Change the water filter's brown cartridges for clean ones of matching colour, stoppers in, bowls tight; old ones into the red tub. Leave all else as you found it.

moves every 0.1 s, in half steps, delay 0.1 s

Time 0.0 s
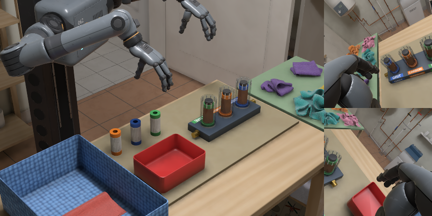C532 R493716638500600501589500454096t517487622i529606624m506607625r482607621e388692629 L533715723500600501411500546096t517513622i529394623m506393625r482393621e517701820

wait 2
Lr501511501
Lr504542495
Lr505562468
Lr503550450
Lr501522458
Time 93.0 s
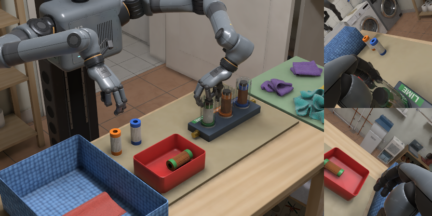C532 R462725613500600500565500424049t517514623i526579625m506580625r487540567e357693631 L542750660499600500592501539049t518487624i526421625m506421625r487458557e542693750

L499496498502538499500e484498459
L497496499500536500500
L498496501500526500500
L498496501502518499500
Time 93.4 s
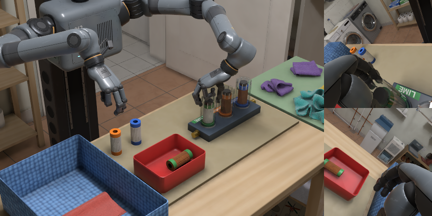C532 R462725613500600500565500424049t517514623i526579625m506580625r487540567e357693631 L542750660499600500599501511049t520487624i526421625m506422625r487458557e539694742

L498496501502516499500t499460488m500519494r500499499
L498496501500514500500
L498498501500514500500
L499496503500514500500
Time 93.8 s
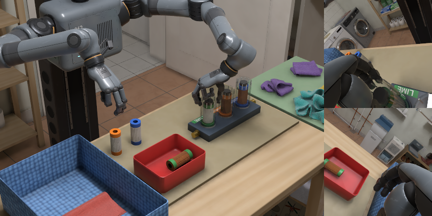C532 R462725613500600500565500424049t517514623i526579625m506580625r487540567e357693631 L542750660500600500600500502049t520487624i526421625m506422625r486457556e538695739

L498498501500498500500t497460488
hold
hold
hold
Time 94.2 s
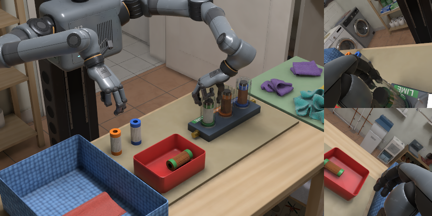C532 R462725613500600500565500424049t517514623i526579625m506580625r487540567e357693631 L542750660500600500600500503049t519487624i526421625m506422625r486457556e538695739

hold
L498498501500516500500
L498498501500528500500
L498498501500522500500t496460488i499520496
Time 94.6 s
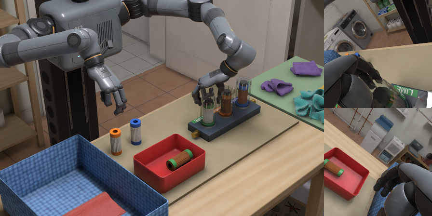C532 R462725613500600500565500424049t517514623i526579625m506580625r487540567e357693631 L542750660500600500600500496049t521487624i526421625m506422625r486457556e538695738

hold
Lt491460488m500518494
hold
Lt496470493i499516498m500514496
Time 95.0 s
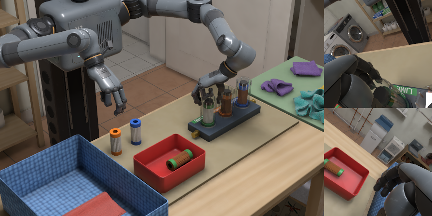C532 R461725613500600500565500424049t517514623i526579625m506580625r487540567e357693631 L542750660500600500600500492049t523487624i526421625m506423625r486457556e537695736

Lt497489499i500505500m500505499
L499496503t500501500i500499500m500499500
Lt499501500i500499500
L500494504t499501500i500498500m500498500
L501494502t499501500i500498500m500498500
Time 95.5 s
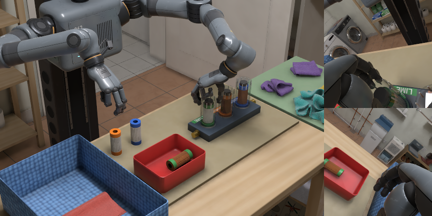C532 R461725613500600500565500424049t517514623i526579625m506580625r487540567e357693631 L542750660500600500600500491053t524489624i527419625m506421625r486457556e537695735

L500492500t499505500i501495500m500495500r500501502
L500480500t496509499i501490500m500489499r500501505
L501466502t495507500i501492500m500491500r500501505
L507460506500504500500t496503500i500497500m500495500r500501505
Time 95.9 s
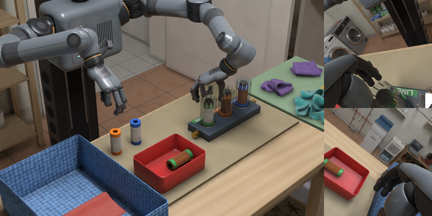C532 R461725613500600500565500424049t517514623i526579625m506580625r487540567e357693631 L542746660500600500599500489068t521496624i527411625m506412624r487458560e537695735

L513464512500510500500t497500500r500501505
L530472529500530500500r500501504e494482490
L547480544500550500500t499499500r500501503e491482486
L549488545502556499500e485472482
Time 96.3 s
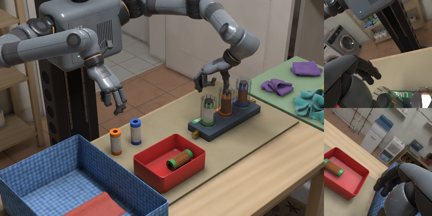C532 R461725613500600500565500424049t517514623i526579625m506580625r487540567e357693631 L547739665500600499596500473071t517497624i527410625m506410625r487459565e536691735

L546494542502552499500e476446477
L541494540502544499500e473440480
L534494534500530500500e480458488
L526496522500516500500e489478494
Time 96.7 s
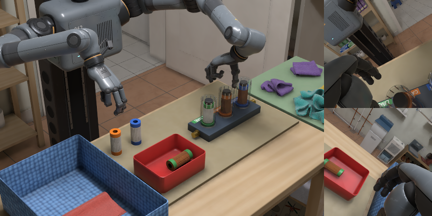C532 R461725613500600500565500424049t517514623i526579625m506580625r487540567e357693631 L557737674500600500581500441070t517497624i527410625m506410625r487460566e532682731

L512500510
L503502503
hold
hold
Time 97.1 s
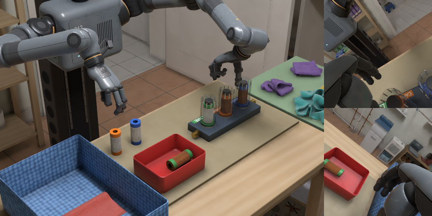C532 R462725613500600500565500424049t517514623i526579625m506580625r487540567e357693631 L559737676500600500578500438070t517497624i527410625m506410625r487460566e530679730

hold
hold
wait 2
L503516501
L505532502
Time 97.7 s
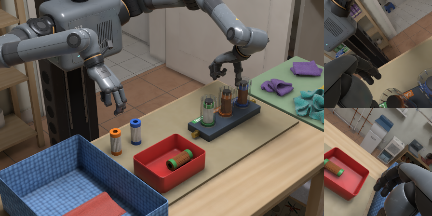C532 R461725613500600500565500424049t517514623i526579625m506580625r487540567e357693631 L559737676500600500578500438070t517497624i527410625m506410625r487460566e530679730

L505542502
L503544501500498500500
L500538500
L498526501e499506496
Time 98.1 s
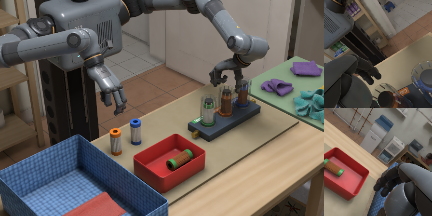C532 R461725613500600500565500424049t517514623i526579625m506580625r487540567e357693631 L560746676500600500579500438070t517497624i527410625m506410625r487460566e532683730

L498514501
hold
hold
hold
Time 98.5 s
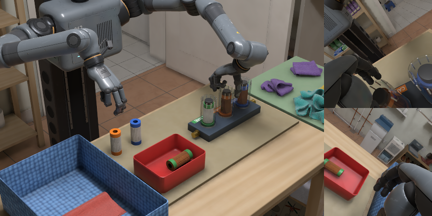C532 R461725613500600500565500424049t517514623i526579625m506580625r487540567e357693631 L560749676500600500579500438070t517497624i527410625m506410625r487460566e531684729

hold
L502500499500496500500t500498500i500501500m500503500
L503500501500492500500t500496500i500504500m500505500
L501500502500492500500m500505500
L501500502500494500500t500496500i500504500m500505500
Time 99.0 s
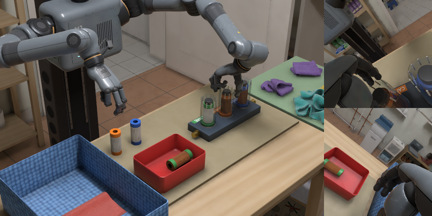C532 R461725613500600500565500424049t517514623i526579625m506580625r487540567e357693631 L560750677500600500581500441065t517494624i527413625m506413625r487460566e532684730

L500500500500494500500t500496500i500504500m500505500
L500498500499494498500i500504500m500505500
L500498500499496498500t500496500i500504500m500505500
L500500500500496500500i500504500m500505500
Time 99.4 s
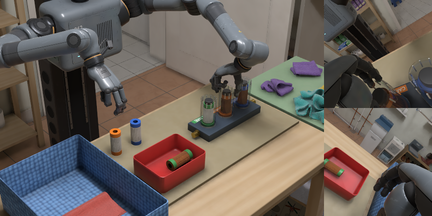C532 R461725613500600500565500424049t517514623i526579625m506580625r487540567e357693631 L560749677501600500583499445056t517490624i527417625m506419625r487460566e532684730

L500500500500494500500t500501500i500505500m500500499
L500500500500494500500i500505500
L500500500500496500500t500494499i500503499m500504499
L502500499500492500500t501478497i499510498m500512498r500500498
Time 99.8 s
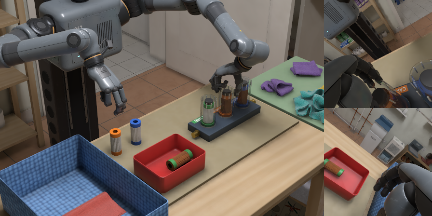C532 R461725613500600500565500424049t517514623i526579625m506580625r487540567e357693631 L560750677501600500585500448054t517491624i526421625m506419624r487460566e532684731

L502500499500474500500t503464492i499517497m500518496r500500497
L500498500500452500500t504461490i498520496m500520494r500500497
L499500498500426500500t506461490i498521496m500522494r500500497
L499500496500402500500t508461490r500500497e538502588
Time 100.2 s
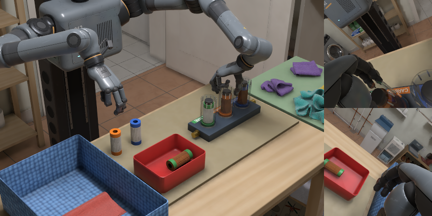C532 R462725613500600500565500424049t517514623i526579625m506580625r487540567e357693631 L560750677501600501596500472049t513487623i526422624m506420624r487460563e534684734

L500498496498392501500r500500497e543510617
L503498497497390499500r500500497
L504498499497390499500
L504498499498392501500r500499498
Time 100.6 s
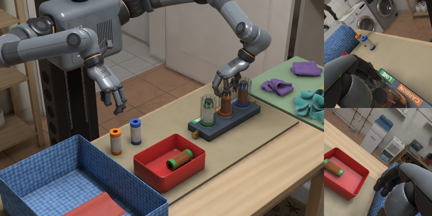C532 R461725613500600500565500424049t517514623i526579625m506580625r487540567e357693631 L560750677501600501588499548049t518487624i526422625m506421624r487460559e541683755

L506498500498396501500e489466590
L506498500499400498500
L507498502499412498500t503461489r500499499e480462555
L505498502497426499500
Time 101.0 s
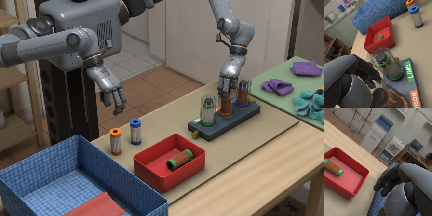C532 R461725613500600500565500424049t517514623i526579625m506580625r487540567e357693631 L560750676500600501530499595049t519487624i526421625m506421624r487459558e539676775

R503500501 L506498504498432501500
L506498504500434500500
L505498502500438500500
L503498503499438498500e499506515
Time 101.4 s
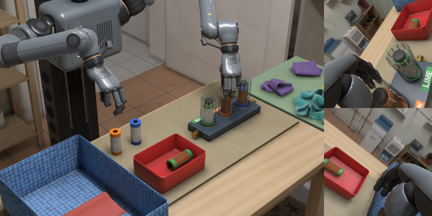C532 R461725613500600500565500424049t517514623i526579625m506580625r487540567e357693631 L560749676499600501481499598049t519487624i526421625m506421624r487458557e536670781

L503498503499436498500t501461489i498522495r500499499e508526514
L503498503500420500500e513532501
L503498503500404500500
L505498502499396498500
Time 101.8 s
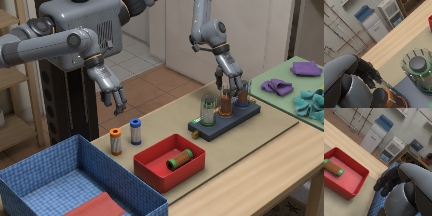C532 R461725613500600500565500424049t517514623i526579625m506580625r487540567e357693631 L560749676499600500432499573049t518487624i526421625m506421624r486457556e537673782

L504498505501394497500
L504498505502394499500
L506498504502392499500e495488403
L504498505502392499500
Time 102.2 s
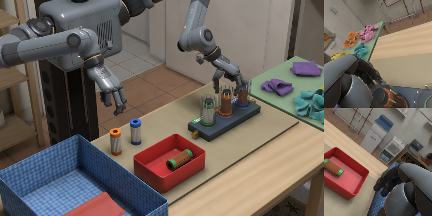C532 R461725613500600500565500424049t517514623i526579625m506580625r487540567e357693631 L560749676499600499400499502049t518487624i526422625m506421624r486457556e538673767

L502498506502394499500e481494405
L504496505502394499500
L501494504502396499500e477508419
L501494504502410499500i499519496
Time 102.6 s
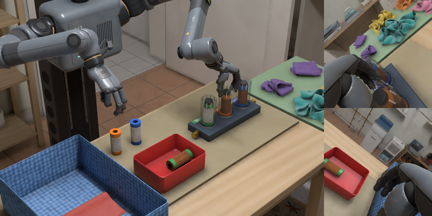C532 R461725613500600500565500424049t517514623i526579625m506580625r487540567e357693631 L561749676500600499429499430049t517488624i526423625m506422624r486457556e535672747

L501494504502428499500e478502448
L500494504500458500500
hold
hold
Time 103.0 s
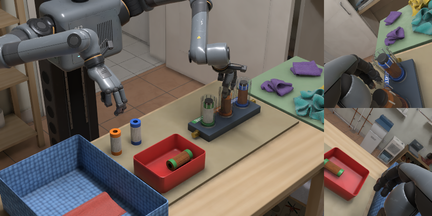C532 R462725613500600500565500424049t517514623i526579625m506580625r487540567e357693631 L561749676500600500466500406049t516488624i526423625m506421625r486457556e531674736

Lt503467493i499516497m500517495e492488497
L499492503t501487499i500506500m500507499
L499490503t500501500i500499500m500499500e492486497
L499490503500504500500i500499500m500499500e490482497
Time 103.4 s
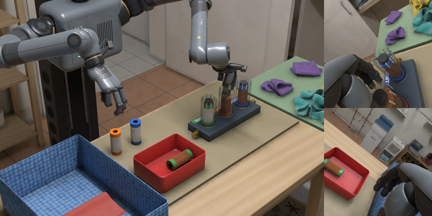C532 R462725613500600500565500424049t517514623i526579625m506580625r487540567e357693631 L561749676500600500466500406051t516489624i526422625m506421625r486457556e530673735

L498492501500522500500t500501500i500498500m500498500
L498496501500544500500t500501500i500498500m500498500
L501500502500570500500t500504500i500495500m500495500r500500501
L501502502500590500500t500507500i501490500m500490500r500501505
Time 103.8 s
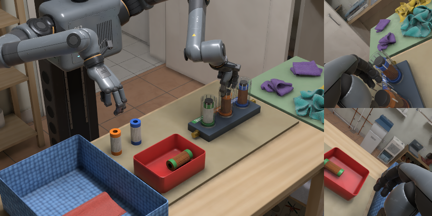C532 R461725613500600500565500424049t517514623i526579625m506580625r487540567e357693631 L561747676500600500445500417056t516492624i527420625m506419625r486457556e530669737

L501500502498600501500t501504500i501493500m500493500r500503506
L498498501498602501500m500497500r500502507
L498500501498600501500t500499500r500501505
L498502501498600501500t500499500r500500504e514506593
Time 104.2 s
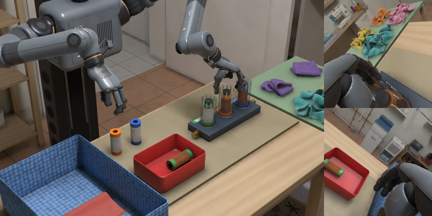C532 R461725613500600500565500424049t517514623i526579625m506580625r487540567e357693631 L561748676500600500403500477069t517496624i527412625m506411625r487460564e534666753

L498502501498600501500
L500500500498600501500t500499500
L501500502498600501500
L501500502498598501500
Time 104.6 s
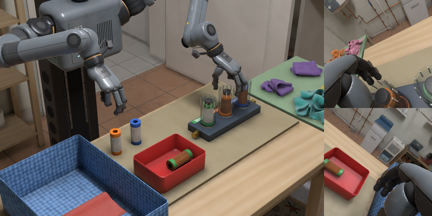C532 R461725613500600500565500424049t517514623i526579625m506580625r487540567e357693631 L560748676500600500409499542068t517496624i527412625m506411625r487460566e536669773

L502500499498586501500
L504500499498574501500
L504500500500568500500
L503500501500564500500
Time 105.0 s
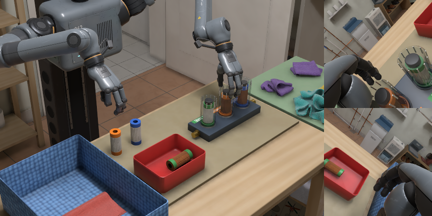C532 R461725613500600500565500424049t517514623i526579625m506580625r487540567e357693631 L560748676500600500461500592067t517495624i527412625m506411625r487460566e536672783

L502500499500564500500e508516493
L502500499500566500500e517536487
L501502502500574500500e523550481
L501502502500584500500
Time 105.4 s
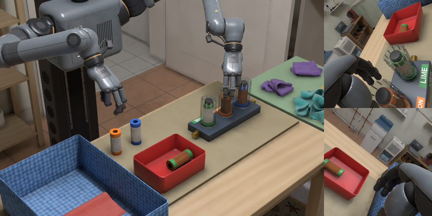C532 R461725613500600500565500424049t517514623i526579625m506580625r487540567e357693631 L561748676500600500502500600067t517495624i527412625m506411625r487460566e538676782

L498502501501592502500
L497500499501598502500
L499500498500600500500
L500502500502602499500
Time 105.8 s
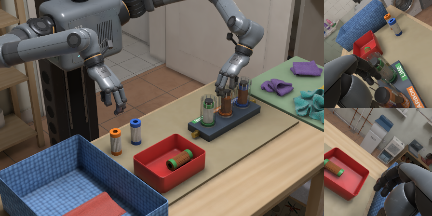C532 R461725613500600500565500424049t517514623i526579625m506580625r487540567e357693631 L561748676500600500572500570067t517495624i527412625m506411625r487460566e542685771

L500502500502602499500e492524394
L500502500502602499500
L498500501503602497500e475512400
L498502501503602497500
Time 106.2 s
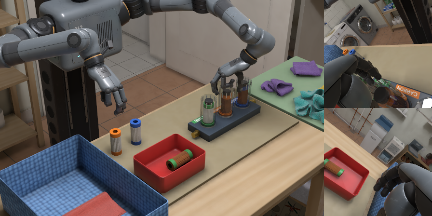C532 R462725613500600500565500424049t517514623i526579625m506580625r487540567e357693631 L561748676499600499599501510067t517495624i527412625m506411625r487460566e541691749

L500498500503592497500e470502428
L501500502503574497500e474486450
L503498501503548497500
Le490490485
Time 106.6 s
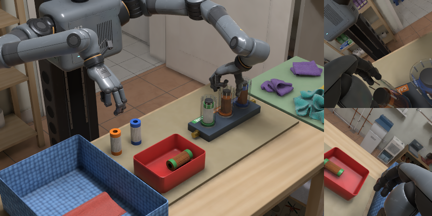C532 R461725613500600500565500424049t517514623i526579625m506580625r487540567e357693631 L560749676500600500582500442067t517495624i527412625m506411625r487460566e536691734

L501500502502504499500
hold
hold
L500500500499498498500t500496500i500504500m500505500
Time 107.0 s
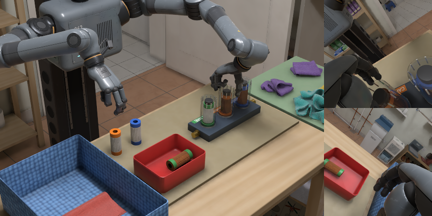C532 R461725613500600500565500424049t517514623i526579625m506580625r487540567e357693631 L560749676500600500579500439067t517495624i527412625m506411625r487460566e534690732

L500500500499494498500
L499500503500492500500t500496500i500504500m500505500
L499502503500494500500t500496500i500504500m500505500
L499502503500494500500t500496500i500505500m500505500
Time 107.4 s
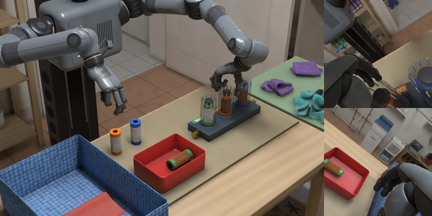C532 R461725613500600500565500424049t517514623i526579625m506580625r487540567e357693631 L560749677500600500581500442059t517491624i527416625m506417625r487460566e535690733

L498500501500494500500t500496500i500505500m500506500
L500500500500496500500t500501500i500505500m500500499
L500500500500496500500i500505500
L500500500500482500500t500495500i500502500m500504499
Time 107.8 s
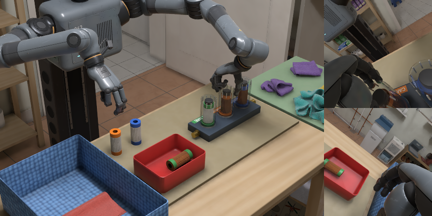C532 R461725613500600500565500424049t517514623i526579625m506580625r487540567e357693631 L560749677500600500583500445053t517490624i526421625m506419625r487460566e535690734

L502500499500462500500t501486499i500506499m500508499r500500498
L502500499500436500500t502479497i499510498m500511498r500500497e514490535
L502500499499410498500t502479497i499511498m500512497r500500497
L502498499499396498500t501481497r500500497
